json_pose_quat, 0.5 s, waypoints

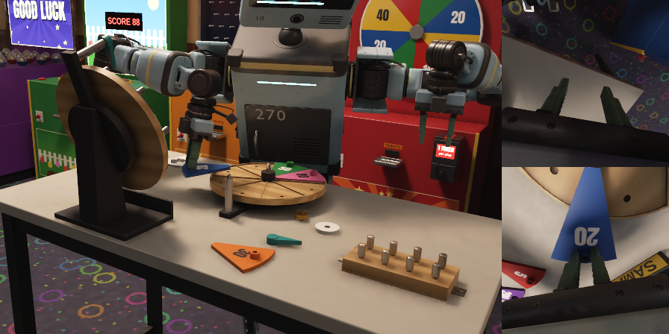R 439 -207 919, 10 -16 -98, 84 54 0, 18. L 362 399 1005, 0 0 -100, 22 97 0, 52. Base. Camera 1702 178 1304, -94 -17 -29, -19 98 3
{"right": {"position": [0.439, -0.207, 0.919], "rotation": [0.080, 0.477, 0.874, -0.045], "gripper": 0.018}, "left": {"position": [0.362, 0.399, 1.005], "rotation": [0.003, -0.112, -0.994, -0.001], "gripper": 0.052}, "base": [0.000, 0.000, 0.000]}

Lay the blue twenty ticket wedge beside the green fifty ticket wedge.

{"right": {"position": [0.378, -0.132, 0.922], "rotation": [0.079, 0.712, 0.692, -0.086], "gripper": 0.000}, "left": {"rotation": [0.002, -0.111, -0.994, -0.003]}, "base": [0.000, 0.001, 0.000]}
